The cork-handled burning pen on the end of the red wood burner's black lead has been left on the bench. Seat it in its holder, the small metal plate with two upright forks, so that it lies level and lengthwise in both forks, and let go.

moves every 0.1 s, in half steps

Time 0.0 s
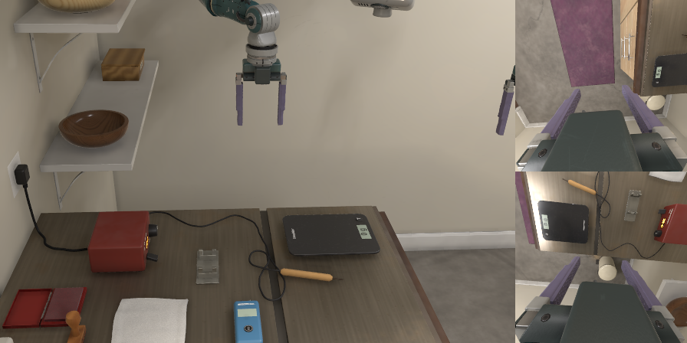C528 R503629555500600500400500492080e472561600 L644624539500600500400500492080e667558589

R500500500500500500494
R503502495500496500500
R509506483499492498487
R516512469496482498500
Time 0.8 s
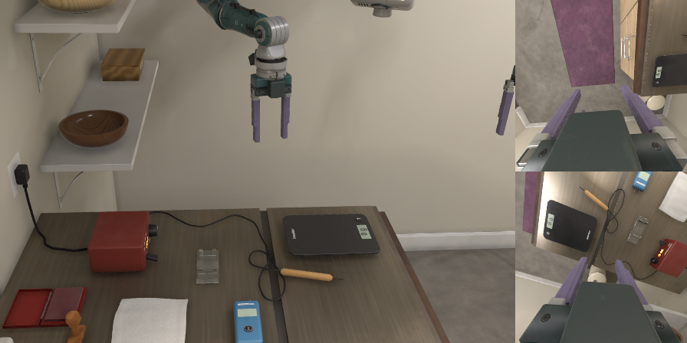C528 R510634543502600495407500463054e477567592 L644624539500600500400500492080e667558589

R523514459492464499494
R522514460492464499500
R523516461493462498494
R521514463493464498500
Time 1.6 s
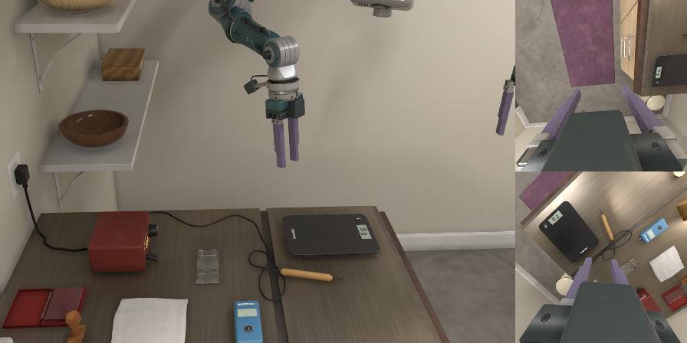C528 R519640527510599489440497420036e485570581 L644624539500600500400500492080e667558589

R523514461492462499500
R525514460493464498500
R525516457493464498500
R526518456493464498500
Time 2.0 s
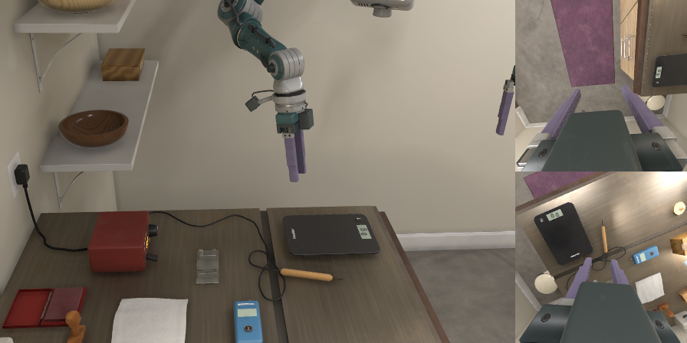C528 R524644518515598487464493407036e491571575 L644624539500600500400500492080e667558589

R526516456492466499500
R523514459493472498500
R518512468496480498500
R511508481497488500500
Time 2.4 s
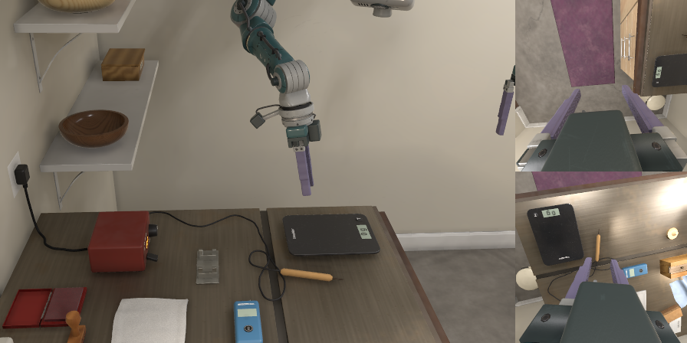C528 R529647510519597487481490402036e498571568 L644624538500600500400500492080e667558589

hold
hold
hold
R500504500 L500504500
R500512500e500512500 L500512500e500512500
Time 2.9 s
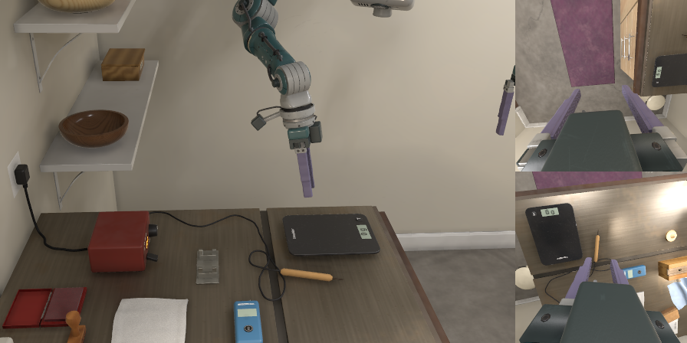C528 R529647510519597486483490402036e499571567 L644625538500600500400500492080e667558589

R500524500e498526501 L500526500e500526500
R500536500e498538501 L500538500e500538500
R500548500e503544500 L500546500e500544500
R500554500e504546499 L500552500e498546501
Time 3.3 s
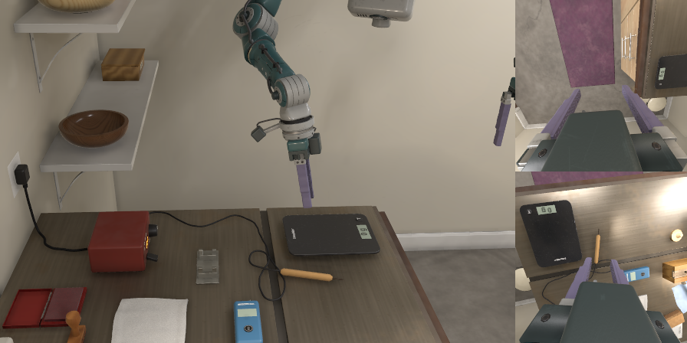C528 R529655510519597486482490402036e500578567 L644632538500600500400500492080e667566589

R500550500e504544499 L500550500e498546501
R499544498e502542499 L500544500e498544501
R500542500e500542500 L500542500e500542500
R500542500e500542500 L500542500e500542500
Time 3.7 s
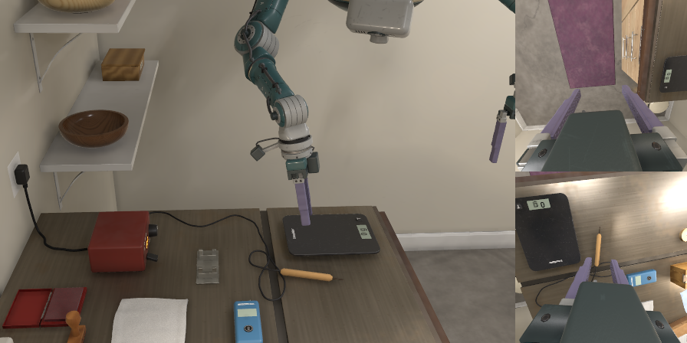C528 R529665510519597486483490402036e500587567 L644643539500600500400500492080e666575589

R500538500e498542501 L500538500e500540500
R500538500e498542501 L500540500e500540500
R500540500e500542500 L500540500e500540500
R500542500e500540500 L500540500e500540500
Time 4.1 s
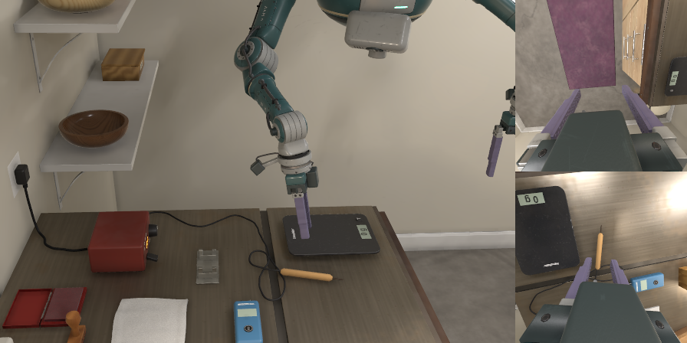C528 R529674510519597486483490402036e500596567 L644651539500600500400500492080e666584589

R500540500e499540498 L500538500e500540500
R500540500e500540500 L500542500e500542500
R500540500e500540500 L500540500e500540500
R500540500e500540500 L500540500e500540500
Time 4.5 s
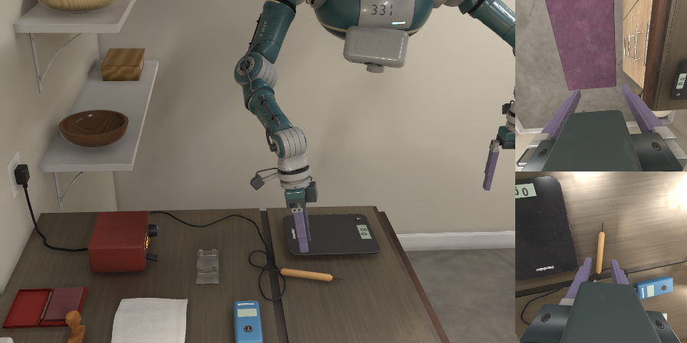C528 R529683510519597486483490402036e500605567 L644660539500600500400500492080e666593589

R500536500e497540500 L500536500e502538499
R500526500e491538502 L500528500e504536499
R500514500e493524501 L500514500e503522500
hold
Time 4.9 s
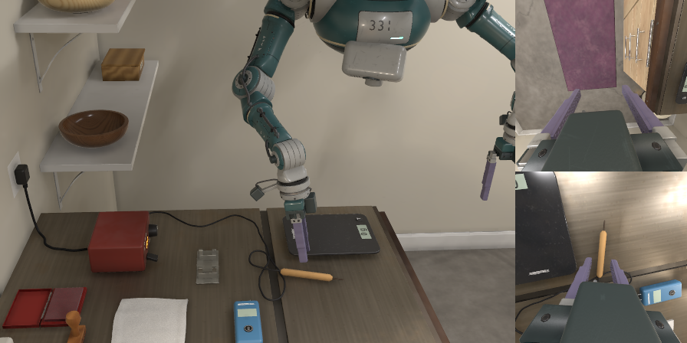C528 R529688510519597486482490402036e499612567 L644666539500600500400500492080e667600589

hold
R500502500
hold
hold
R503516498
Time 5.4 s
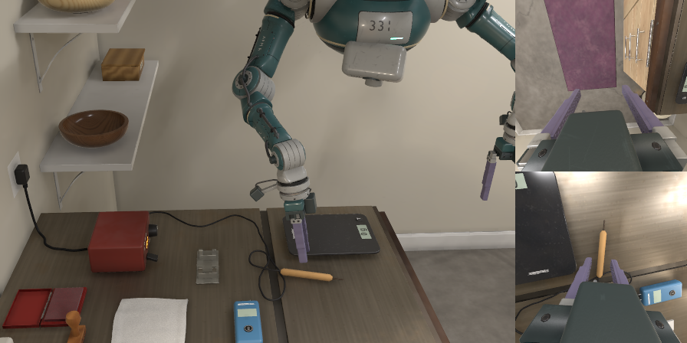C528 R529688510519597486482490402036e499612567 L644666539500600500400500492080e667600589

R507532492
R510544490
R508546491
R508538494
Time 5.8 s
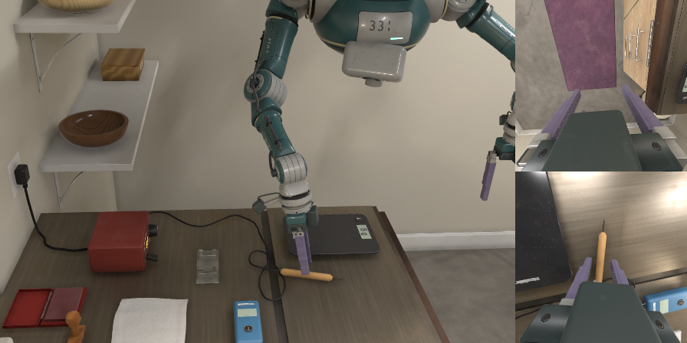C528 R531697508519597487483490402036e507612564 L644666539500600500400500492080e667600589

R505526496
R502512499
R500504500
hold
